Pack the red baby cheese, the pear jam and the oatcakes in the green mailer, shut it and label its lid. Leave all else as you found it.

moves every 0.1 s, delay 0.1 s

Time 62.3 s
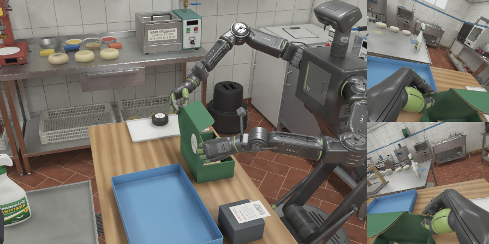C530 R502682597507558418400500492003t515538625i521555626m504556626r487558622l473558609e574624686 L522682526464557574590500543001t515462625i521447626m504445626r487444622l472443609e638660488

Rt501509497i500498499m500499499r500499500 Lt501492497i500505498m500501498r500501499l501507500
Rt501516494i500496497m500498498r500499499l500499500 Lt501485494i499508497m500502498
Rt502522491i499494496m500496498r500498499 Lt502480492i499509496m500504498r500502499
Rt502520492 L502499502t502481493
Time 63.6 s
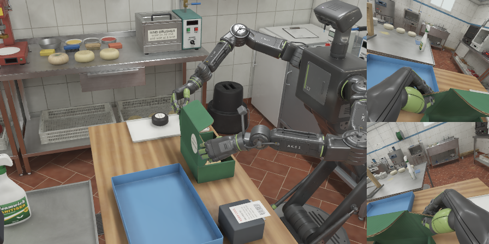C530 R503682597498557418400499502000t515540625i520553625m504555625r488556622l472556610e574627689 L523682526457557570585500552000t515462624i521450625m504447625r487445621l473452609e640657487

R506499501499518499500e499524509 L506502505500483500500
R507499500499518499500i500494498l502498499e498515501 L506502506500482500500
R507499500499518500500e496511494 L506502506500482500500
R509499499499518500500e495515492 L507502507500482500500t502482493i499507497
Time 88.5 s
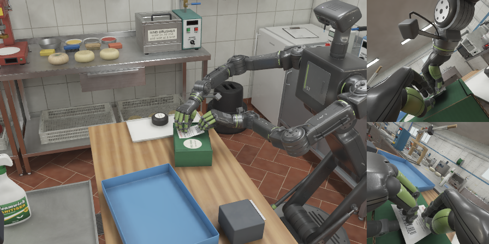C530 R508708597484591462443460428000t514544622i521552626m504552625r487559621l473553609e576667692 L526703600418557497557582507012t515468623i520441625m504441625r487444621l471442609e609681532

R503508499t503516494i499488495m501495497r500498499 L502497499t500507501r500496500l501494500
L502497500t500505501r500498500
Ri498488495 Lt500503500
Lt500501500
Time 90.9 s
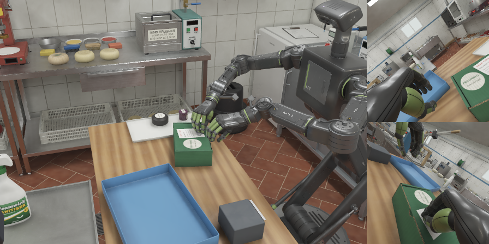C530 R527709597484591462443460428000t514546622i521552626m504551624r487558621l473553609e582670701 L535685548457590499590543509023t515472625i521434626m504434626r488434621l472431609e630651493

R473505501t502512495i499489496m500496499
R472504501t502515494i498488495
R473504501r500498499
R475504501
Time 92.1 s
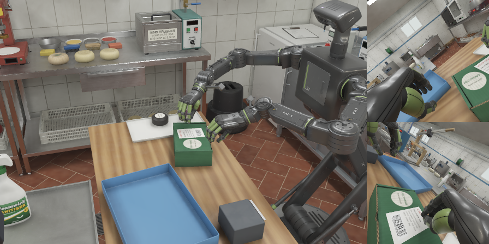C530 R514697605484591463443461428000t514544622i522554625m503555624r487560621l472560610e578660700 L535686548458591499590542509023t515472625i521434626m504434626r488434621l472431609e630651492

R533483538i499511501m500509501l501507499
R530485534i499504500l500505500
R524488526t501499500
R517492518i500500499l500501500
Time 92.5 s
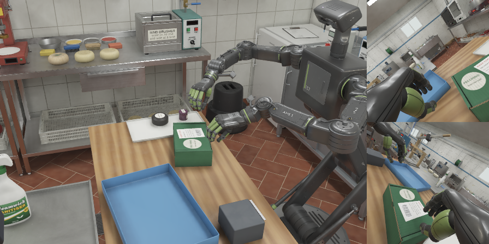C530 R527690621484591462443461428024t514527624i521567626m503566625r487567621l472568609e590656717 L535685548457591499590542509023t515472625i521434626m504434626r488434621l472431609e630651492

R509495508t501500501
Rm501500500
hold
R501499500
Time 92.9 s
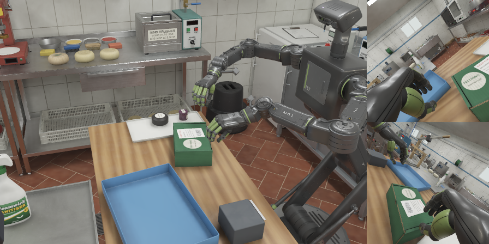C530 R530689624485591462443461428024t515527625i521567625m504566625r487567621l472569609e594655722 L535686548458591499590542509023t515472625i521434626m504434626r488434621l472431609e630651492

hold
hold
hold
hold
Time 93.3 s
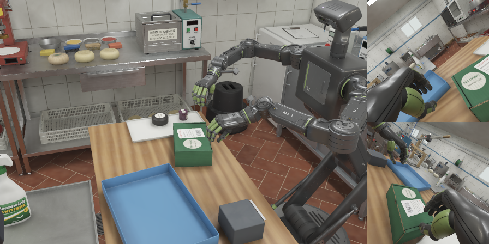C530 R530689624485591462443461428024t515527625i521567625m504566625r487567621l472569609e594655722 L535686548458591499590542509023t515472625i521434626m504434626r488434621l472431609e630651492

hold
hold
hold
hold
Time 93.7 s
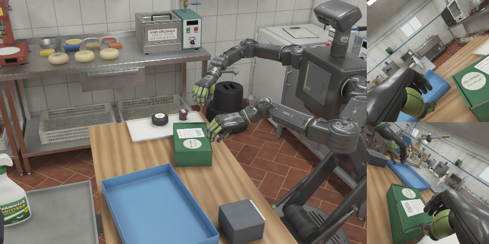C530 R530689624485591462443461428024t515527625i521567625m504566625r487567621l472569609e594655722 L535686548458591499590542509023t515472625i521434626m504434626r488434621l472431609e630651492

hold
hold
hold
hold
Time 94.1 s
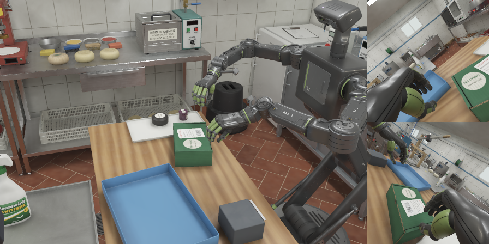C530 R530689624485591462443461428024t515527625i521567625m504566625r487567621l472569609e594655722 L535686548458591499590542509023t515472625i521434626m504434626r488434621l472431609e630651492

done
